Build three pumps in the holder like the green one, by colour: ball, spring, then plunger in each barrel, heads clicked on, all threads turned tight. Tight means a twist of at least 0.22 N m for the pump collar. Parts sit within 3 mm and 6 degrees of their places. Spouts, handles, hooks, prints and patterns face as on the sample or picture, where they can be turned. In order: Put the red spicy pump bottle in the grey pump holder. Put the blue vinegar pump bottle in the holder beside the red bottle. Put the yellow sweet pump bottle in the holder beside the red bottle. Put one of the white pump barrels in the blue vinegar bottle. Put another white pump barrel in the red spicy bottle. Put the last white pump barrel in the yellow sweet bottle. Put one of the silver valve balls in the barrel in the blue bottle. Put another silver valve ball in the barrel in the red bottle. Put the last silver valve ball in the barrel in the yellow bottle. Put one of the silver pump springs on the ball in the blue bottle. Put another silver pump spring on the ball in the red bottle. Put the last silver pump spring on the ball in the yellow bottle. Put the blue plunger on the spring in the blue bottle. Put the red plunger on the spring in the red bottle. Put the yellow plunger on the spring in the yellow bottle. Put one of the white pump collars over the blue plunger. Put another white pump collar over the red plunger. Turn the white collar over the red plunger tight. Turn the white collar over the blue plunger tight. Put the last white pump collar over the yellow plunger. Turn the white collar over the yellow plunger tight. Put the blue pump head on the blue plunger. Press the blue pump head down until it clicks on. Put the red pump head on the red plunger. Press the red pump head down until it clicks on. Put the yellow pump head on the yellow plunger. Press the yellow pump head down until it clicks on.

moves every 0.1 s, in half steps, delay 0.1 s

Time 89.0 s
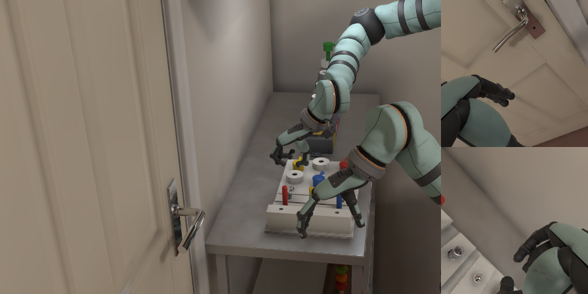C526 R527694603500600500403500523013t514522590i514557591m505536562e583628663 L537660493500600499599500512081t513510603i518411604m503411605e614662478

hold
R502498502
hold
R502502500
R504522500e500506494
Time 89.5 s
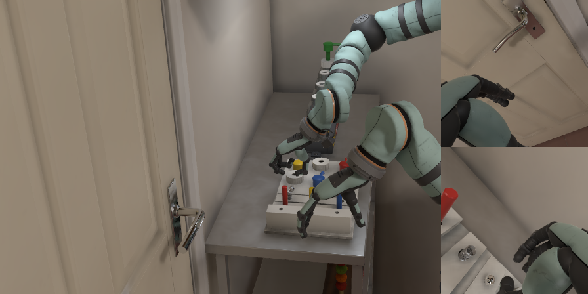C526 R527695603500600500403500523013t514522590i514557591m505536562e583629662 L537660493500600499599500512081t513510603i518411604m503411605e614662478

R504540500
R502542502
R502536502
R502518500
R502502500
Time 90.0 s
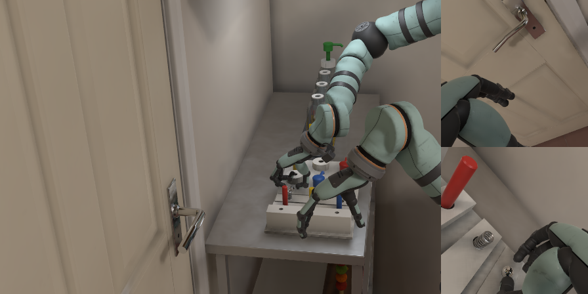C526 R527706604500600500403500523012t514522590i514557591m505536562e584634660 L537660493500600499599500512081t513510603i518411604m503411605e614662478

hold
Rt500503500i500498501
Rt500505500i500496501
Ri500496501
Ri501495500
Ri501495500
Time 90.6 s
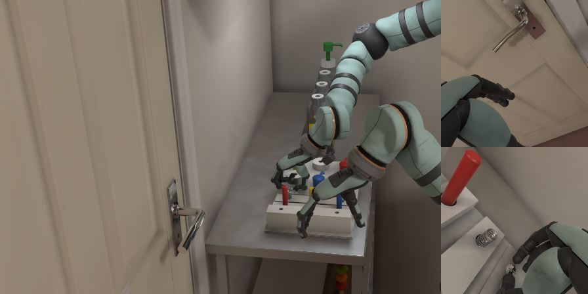C526 R527705603500600500403500523006t514526591i515553592m505536562e584634660 L537660493500600499599500512081t513510603i518411604m503411605e614662478

Rt500498500i500495500
Rt500496500i500495500
Rt501499500i499500500
Rt501503499i501499499m500500499
Ri500499499m500500497
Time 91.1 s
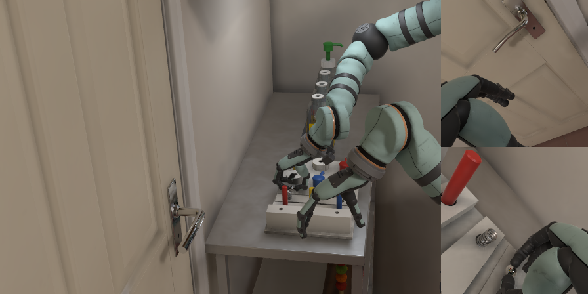C526 R527706603500600500403500523006t514524591i515548591m505536562e584634660 L537660493500600499599500512081t513510603i518411604m503411605e614662478

Rt500504499i500497499
Ri500497499m500500497
Rm500500497
Rt500503499
Ri500497499m500500497
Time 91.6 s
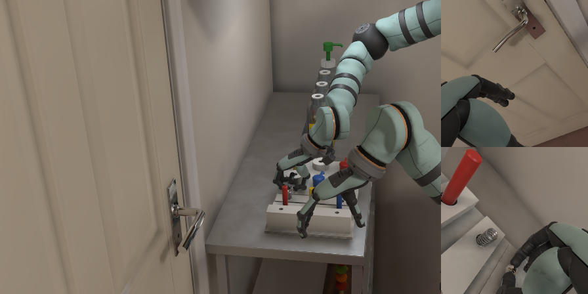C526 R527706603500600500403500522003t514527590i515548591m505537557e584634660 L537660493500600499599500512081t513510603i518411604m503411605e614662478

hold
Rt501503499m500501498
R502498502
hold
R502498502
hold
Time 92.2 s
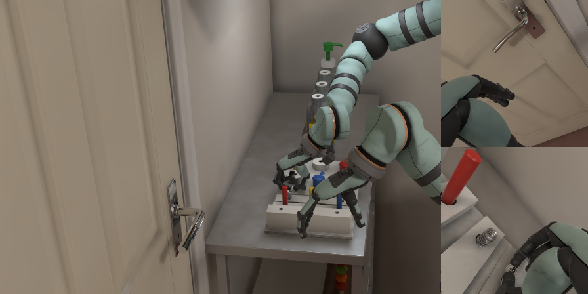C526 R527706604500600500403500522004t515527590i515548591m505538555e584634660 L537660493500600499599500512081t513510603i518411604m503411605e614662478

hold
R502486502
R502472502
R504458506
R507446514
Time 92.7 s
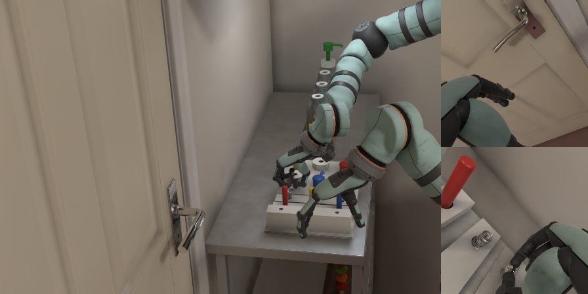C526 R527702604500600500403500523004t515526590i515548591m505538555e584632662 L537660493500600499599500512081t513510603i518411604m503411605e614662478

R514436537e508456544
R521430559e518446563
R526432576e530446570
R529440584e540444572
R531446586e550446571
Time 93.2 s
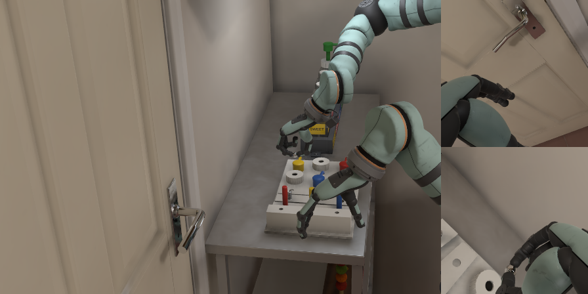C526 R533683621499600500403499522004t515526590i515548591m505538555e590618679 L537660493500600500599500512081t513510603i518411604m503411605e614662478

R531450588
R531456590
R531458592
R533460592
R533464592
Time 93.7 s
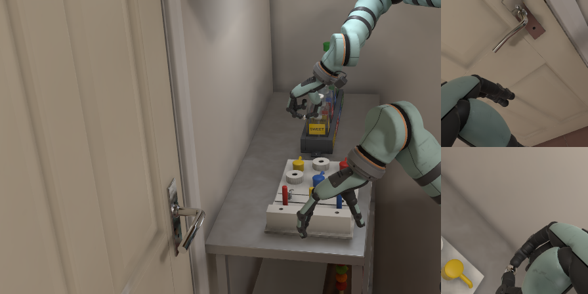C526 R541672646500600500403500522004t515526590i515548591m505538555e609603696 L537660494500600499599500512081t513510603i518411604m503411605e614662478

R533466592
R533470592
R533474594
R533476596
R533484594
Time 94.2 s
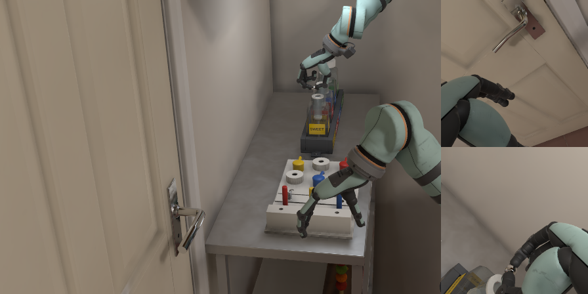C526 R550664672500600500403500522004t515526590i515548591m505538555e631588702 L537660494500600499599500512081t513510603i518411604m503411605e614662478

R531494588
R524506567
R516516541
R507512518
hold
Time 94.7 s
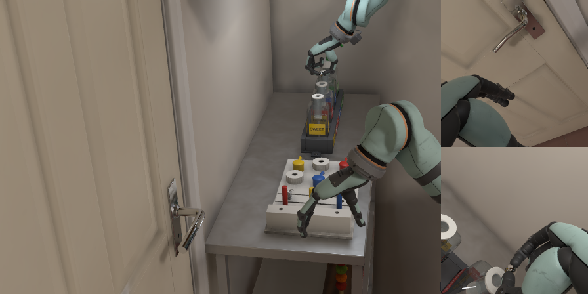C526 R555666688500600500403500522004t515526590i515548591m505538555e638583702 L537660494500600499599500512081t513510603i518411604m503411605e614662478

Rt500504499i501496499
hold
hold
hold
R502496496
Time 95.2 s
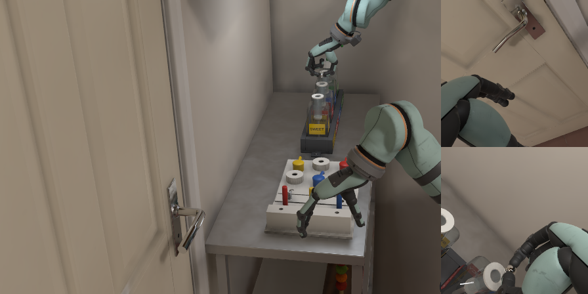C526 R555666688500600500403500523003t515527591i516547592m505538555e638583702 L537660494500600499599500512081t513510603i518411604m503411605e614662478

hold
hold
hold
R502506496
R504516496
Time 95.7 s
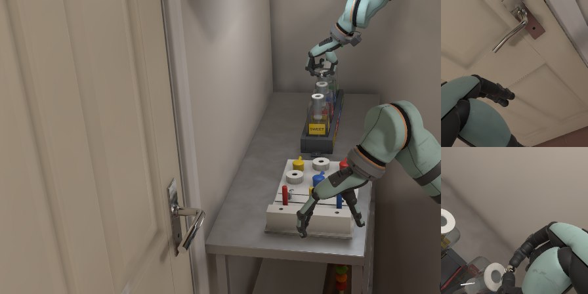C526 R555667688500600500403500522003t515527591i516547592m505538555e638584702 L537660494500600499599500512081t513510603i518411604m503411605e614662478

R504518498
R502514498t500503499i500497498
R500506498t500501500i500499500
R502500498t500499500i500501500
Rt500499500i500501500
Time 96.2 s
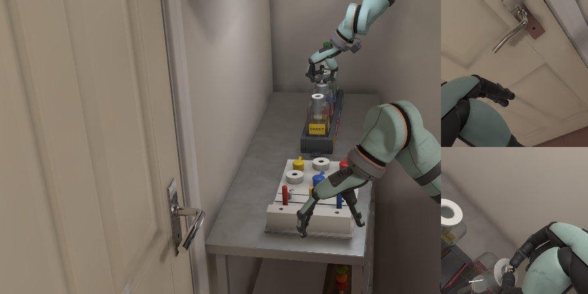C526 R555671688500600500403500522004t515526591i516548592m505538555e637586702 L537660494500600499599500512081t513510603i518411604m503411605e614662478

Rt500498500i500502500
Rt500497500i500503500
Rt500496500i500505500m500500501
Rt500499500i499505500m500499504
Ri499503499m500499505
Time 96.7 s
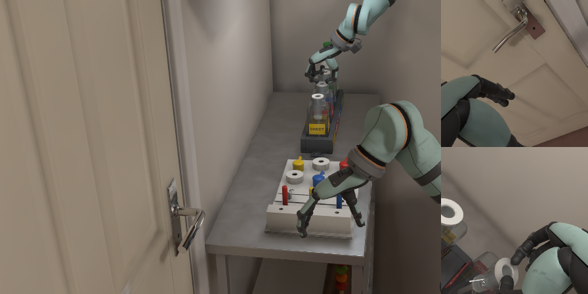C526 R556671688500600500403500523011t515522591i515554592m505537557e637586702 L537660494500600499599500512081t513510603i518411604m503411605e614662478

Rt500502499m500500505
Rm500500504
Rt500501500
hold
hold
R502472498
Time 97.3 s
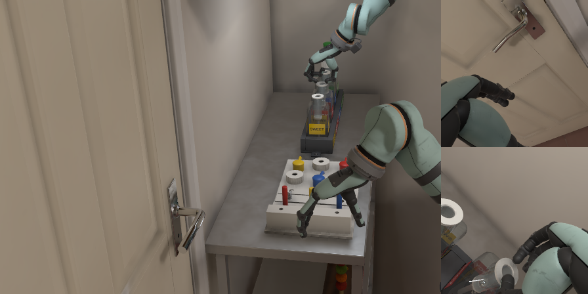C526 R556671688500600500403500523009t515524591i515555591m505537562e637586702 L537660494500600499599500512081t513510603i518411604m503411605e614662478

R502454498
R502466498
hold
R502496498
hold
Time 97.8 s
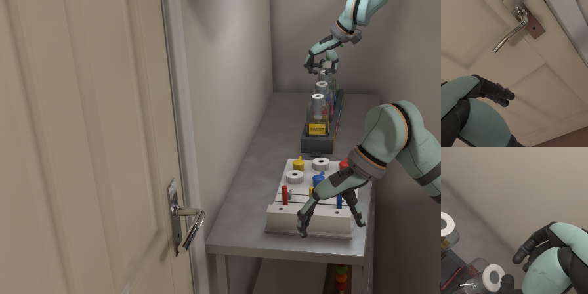C526 R556665687500600500403500523009t515524591i515555591m505537562e639583702 L537660494500600499599500512081t513510603i518411604m503411605e614662478

hold
Rt500498503i499504505
Rt500489511i498514512
Rt500475513i498526512
Rt501471509i500525507
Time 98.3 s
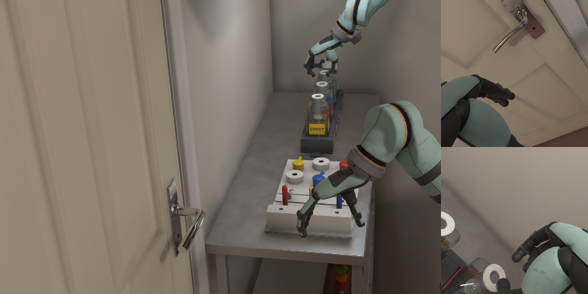C526 R556665687500600500403500523029t515512601i512570603m505537562e639583702 L537660494500600499599500512081t513510603i518411604m503411605e614662478

Rt498477502i500519500
Ri501508499
Ri500503499
hold
hold
R496500470t500504501i500495501
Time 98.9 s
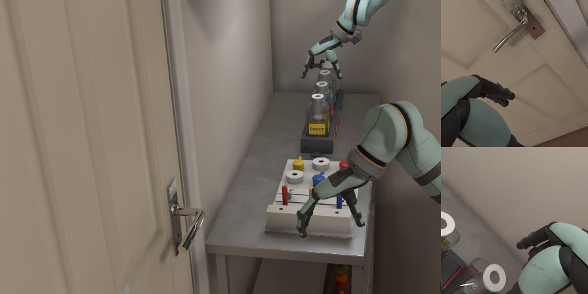C526 R555665687500600500403500523060t513490603i513589604m505537562e639583702 L537660494500600499599500512081t513510603i518411604m503411605e614662478

R489508437498500500500t500509501i500490501
R487514415496500502500t500513501i500488501
R485518403496500502500t500513500i500487500
R484520397496500502500t500511500i500487500e438544495
R484522397496500502500t500511500i500488500
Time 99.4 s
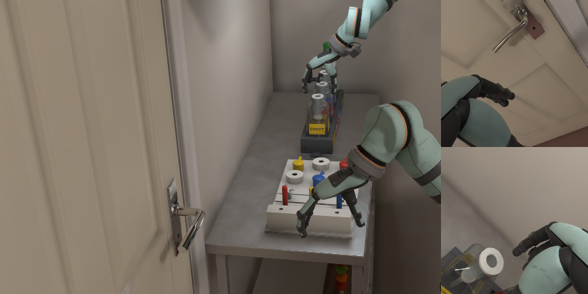C526 R551670665499600497403500523035t513506605i513571605m505537562e627592702 L537660494500600499599500512081t513510603i518411604m503411605e614662478

R484522395494500502500t500512500i500488500
R484522397494500502500t500510500i500490500
R484522397494500502500t500509500i500495500
R484522397494498502500t500499500
R484524397494498502500t500504499i501493499m500500499e429554452
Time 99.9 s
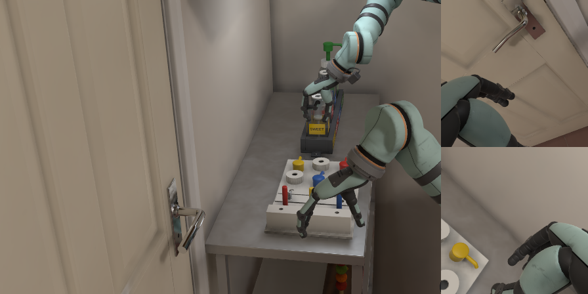C526 R545678633498600491403500522017t513518605i513558605m505537562e607609694 L537660494500600499599500512081t513510603i518411604m503411605e614662478

R484524399494500502500t500503500i500498500m500500501
R484524399496500502500t500505499i500497499m499500500
R484522397496500502500t499501500i499502500m500500501
R486524397494500502500
R486524399494500502500e452544423
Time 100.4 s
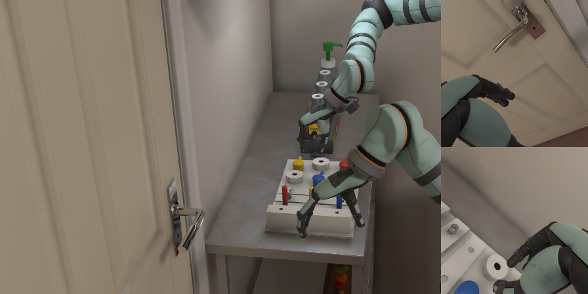C526 R540685607497599487403500523012t513522604i513556605m505536562e590624676 L537660493500600499599500512081t513510603i518411604m503411605e614662478

R484524401494500502500e457538417
R485524405e467538418
R488520423496500502500e478530433
R493516446
R497508474
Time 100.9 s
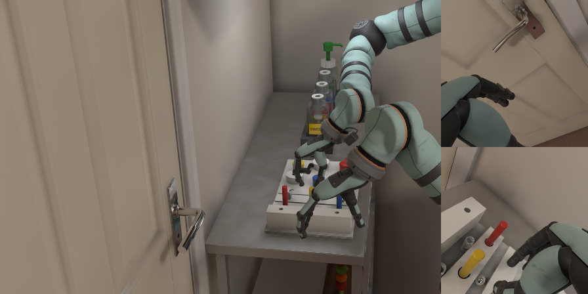C526 R536692583497599483403501523012t512522604i512556605m506537563e581633656 L537660493500600499599500512081t513510603i518411604m503411605e614662478

hold
R502496502
hold
hold
hold
R502498504
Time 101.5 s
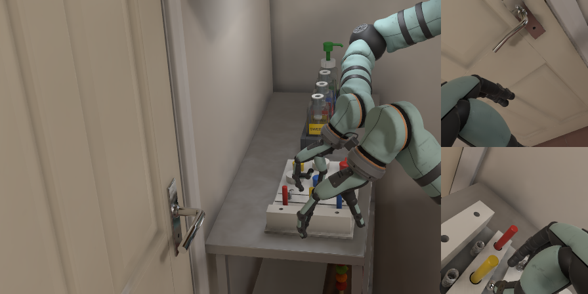C526 R536692583497599483403500523012t512522604i512556605m506537563e581633655 L537660493500600499599500512081t513510603i518411604m503411605e614662478

hold
hold
R500498502
hold
hold
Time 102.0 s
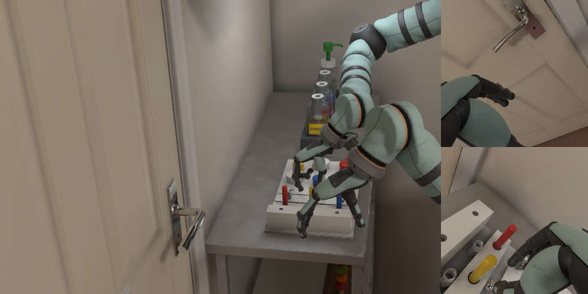C526 R536692583497599483403500523012t512522604i512556605m506537563e581633656 L537660493500600499599500512081t513510603i518411604m503411605e614662478

R502520500
R502542500
R504546500
R504536500
R502518502
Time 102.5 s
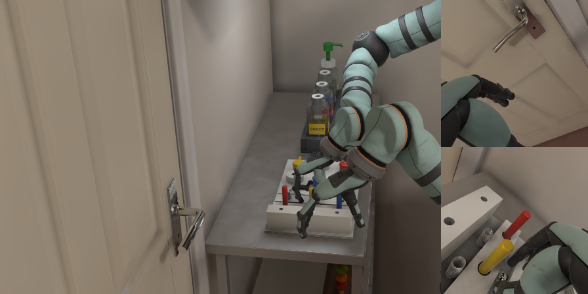C526 R536702583497599483403501523012t512522604i512556605m506537563e583638654 L537660493500600499599500512081t513510603i518411604m503411605e614662478

R502504500
R502498500
Rt500502500i500499500
Rt500505500i500496500
hold
Rt501505500i501496500
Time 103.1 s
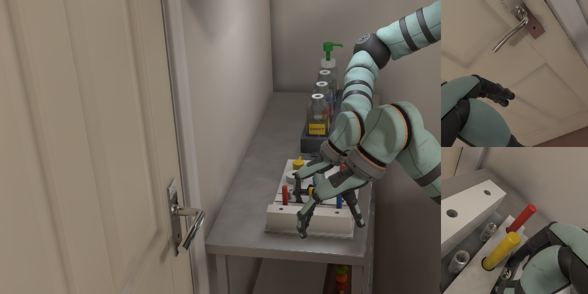C526 R536702583497599483403500523008t512525604i513554605m506537563e584639654 L537660493500600499599500512081t513510603i518411604m503411605e614662478

Rt500505500i500496500
Rt500505500
Rt500505500i500496501
Rt500502499i500499500
Rt501506498i501496498m500500499
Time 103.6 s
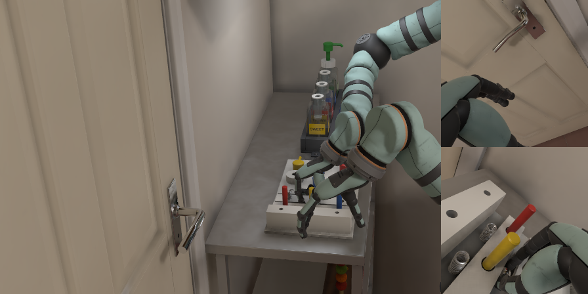C526 R536702583497599483403500523003t512528605i513551606m506537563e584639654 L537660493500600499599500512081t513510603i518411604m503411605e614662478

Rt501507497i501494497m500500497
Rt501506499i501496499
Rm500500497
Rm500500497
Rt500504499i500495499
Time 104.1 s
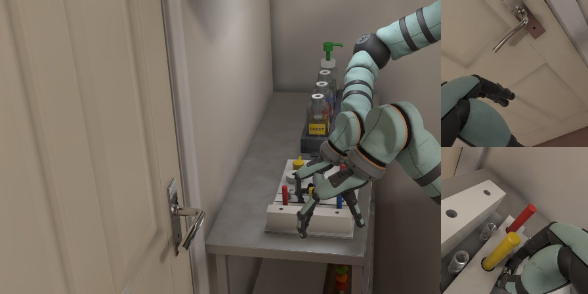C526 R536702583497599483403500523002t513529605i513551606m506537558e584639654 L537660493500600499599500512081t513510603i518411604m503411605e614662478

hold
R502496500
R502484500
R502472502e492482506
R502466502
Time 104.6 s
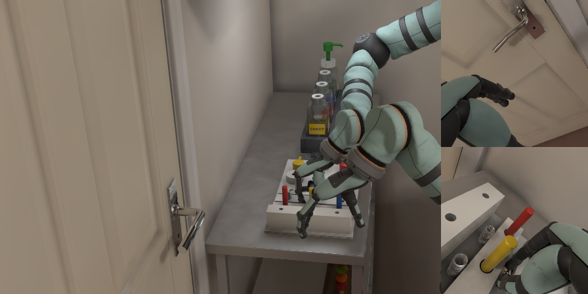C526 R536700583496598483403500523002t512529605i513550606m506537557e583637654 L537660493500600499599500512081t513510603i518411604m503411605e614662478

R504462508
R508450533502500500500
R513440561504500500500
R515442583504500498500
R519448595506500498500e528446580
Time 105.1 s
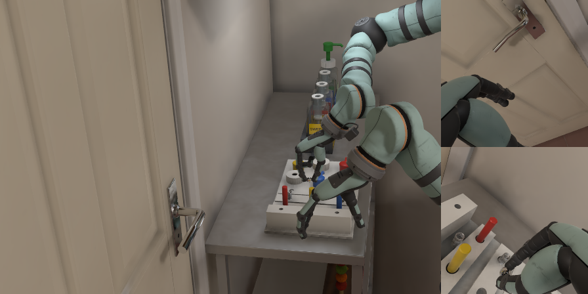C526 R538686595496599485403500523002t512529605i513550606m506537557e585628667 L537660493500600500599500512081t513510603i518411604m503411605e614662478

R520454601508500498500e536442578
R518456601508500498500t501506499i501494498m500500499e544444577
R518458601506500496500t501507498i501492497e552444573
R520462601506500496500t501508498m500500498e558444567
R520464603508500498500i501493498e565442562
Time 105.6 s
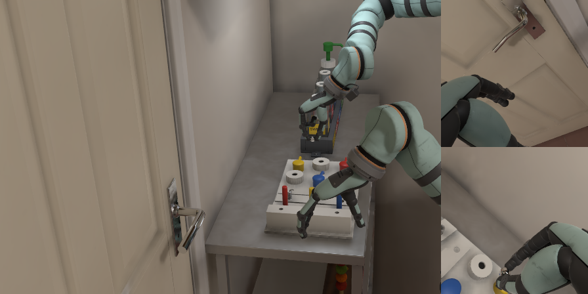C526 R543675623498600491403500522002t512528605i513549605m506537556e598612687 L537660493500600500599500512081t513510603i518411604m503411605e614662478

R520464603508500498500
R520464603508500498500
R520468603506500498500
R518470603506500498500
R519470597506500498500
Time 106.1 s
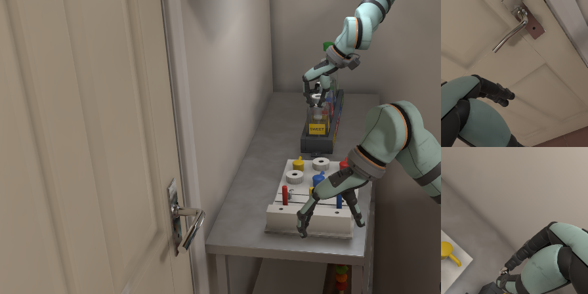C526 R549666655499600498402500522002t512529605i513550606m506537555e619596700 L537660494500600499599500512081t513510603i518411604m503411605e614662478

R516476579
R511484559504502498500
R506492530t501506498i501494498
hold
Rt501505499i501495499m500500501
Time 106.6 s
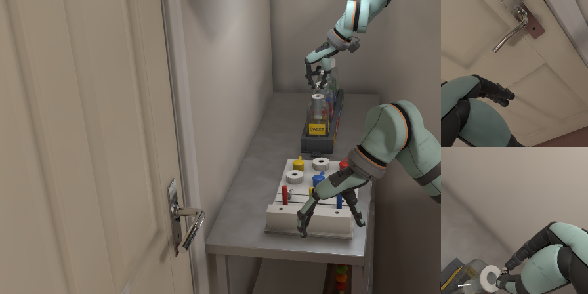C526 R550663666500600500403500523002t513529605i513550605m506537555e628590702 L537660494500600499599500512081t513510603i518411604m503411605e614662478

hold
hold
Rm500500501
R504496498
R504496496
hold
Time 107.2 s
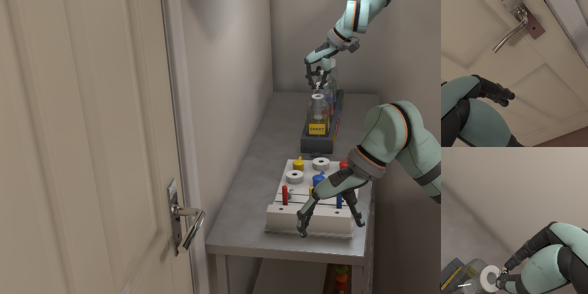C526 R551663666500600500403500523002t513529605i513550606m506537557e628589702 L537660494500600499599500512081t513510603i518411604m503411605e614662478

R502498498
hold
hold
R502512498
R502526498t500504499i500496499
R502518498t500501500i500499500
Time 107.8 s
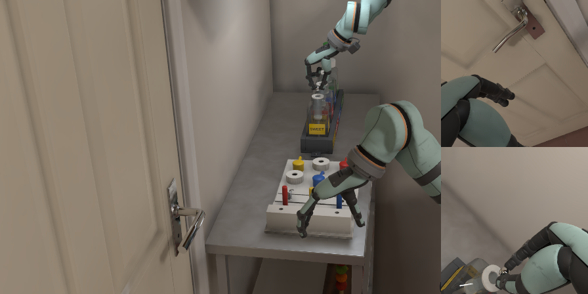C526 R551665665500600500403500523002t513529605i513550606m506537557e627591702 L537660494500600499599500512081t513510603i518411604m503411605e614662478

Rt500499500i500501500
R502496500t500499500i500501500
Rt500498500i500502500
Rt500497500i500502500
Rt500495500i500505500m500500501
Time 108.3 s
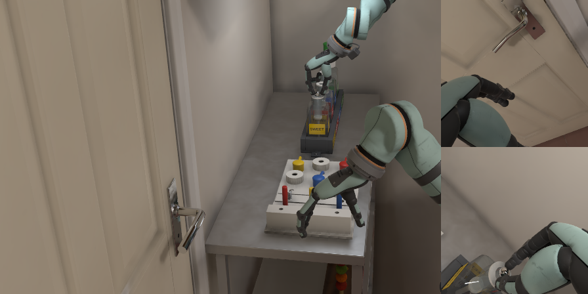C526 R551667665500600500403500523005t512526605i513552606m506537557e627592702 L537660494500600499599500512081t513510603i518411604m503411605e614662478

Rt500496499m500500502
Rt500498499i499502499m500501503
Rm500500502
Rm499500502
hold
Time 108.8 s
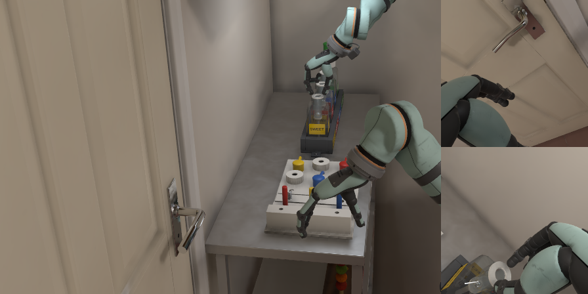C526 R551667665500600500403500523011t512523604i512556605m505537562e627592702 L537660494500600499599500512081t513510603i518411604m503411605e614662478

Rm500500502
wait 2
R500476494t500499500i500501500
R501458484
R499458454
R492464421
R490472401502498500500e431522480
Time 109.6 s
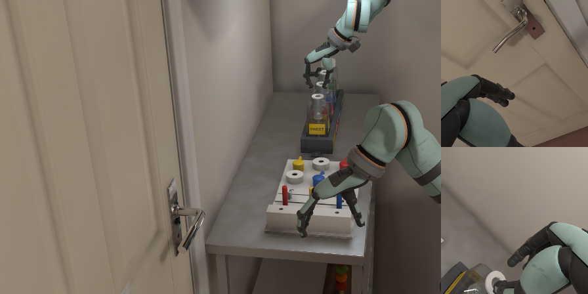C526 R550659656500600500403500523012t512522604i512557605m506537562e623592701 L537660494500600499599500512081t513510603i518411604m503411605e614662478

R490478393
R490484391502500498500
R490488393504500498500
R490492393
R492496393502500500500
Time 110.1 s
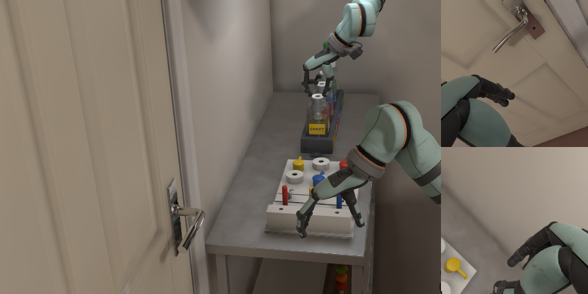C526 R546656626501600503402500522013t512522604i512557605m506537562e598600688 L537660494500600499599500512081t513510603i518411604m503411605e614662478

R492502393502500500500
R490506393502500500500
R490512393502500500500
R492520395502500500500
R492528399502500500500
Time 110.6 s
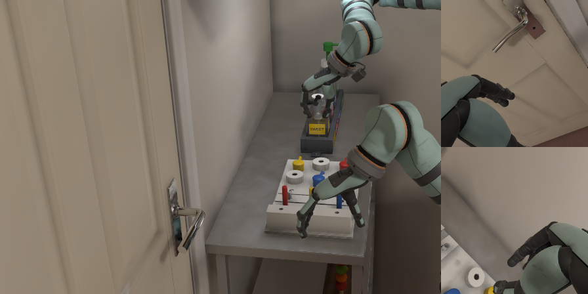C526 R543659600502600505403500523013t512522604i512557605m506537562e577605662 L537660493500600499599500512081t513510603i518411604m503411605e614662478

R491538403
R493552409
R494564422502498500500
R495578440
R496586456500500502500
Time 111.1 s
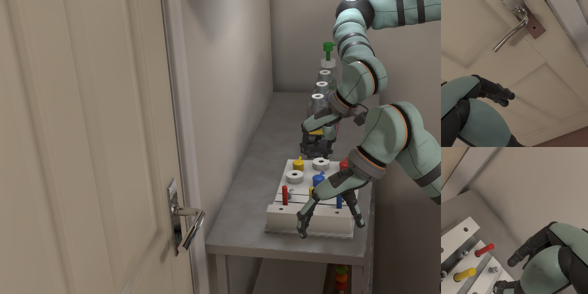C526 R540673574502600508402500522013t512522604i512557605m506537562e571616637 L537660493500600499599500512081t513510603i518411604m503411605e614662478

R499576476
R500556494
R502530502
R502508504500500500500
hold
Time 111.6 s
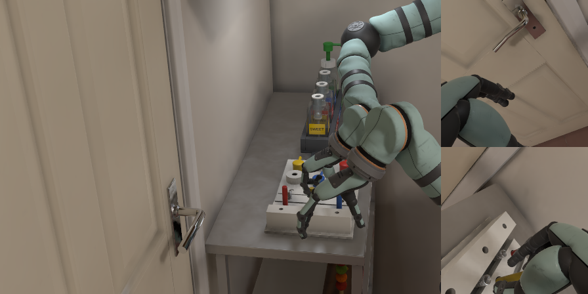C526 R539689569502600509403500523013t512522604i512557605m506537562e573625632 L537660493500600499599500512081t513510603i518411604m503411605e614662478

hold
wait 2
R502496504
R502496506
R502498504
hold
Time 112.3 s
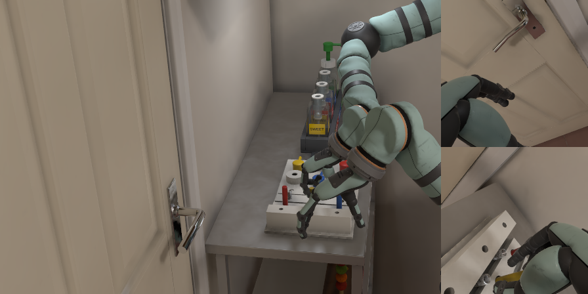C526 R539689570502600509403500522013t512522604i512557605m506537562e573625633 L537660493500600500599500512081t513510603i518411604m503411605e614662478

hold
hold
R502520502
R500540504
R500542504
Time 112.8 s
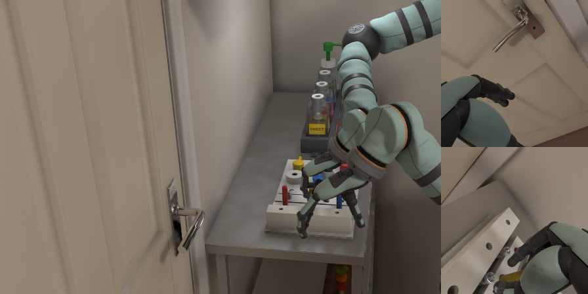C526 R539695570502600509403500523013t512522604i512557605m506537562e574628632 L537660493500600500599500512081t513510603i518411604m503411605e614662478

R502534502
R502518500
hold
hold
Rt501502500i500497500
R502498502t501504500i501495500
